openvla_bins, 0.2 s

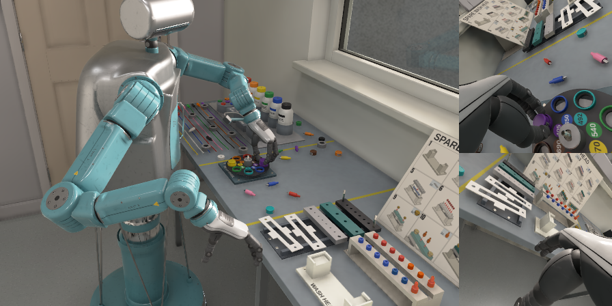R 3 246 995, -1 89 45, 100 1 1, 96, tips 15 -12 123, 23 106 124, 6 106 125. L 115 21 1472, -1 89 45, -82 -27 50, 18, tips 15 -30 124, 24 -62 126, 6 -64 125. Base. Camera 725, 1 -89 -45

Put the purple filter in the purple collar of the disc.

128 128 128 128 128 128 255 128 128 128 128 128 128 128 128 128 128 131 129 128 128 128 8 128 128 128 128 128 128 128 128 128 128 128 128
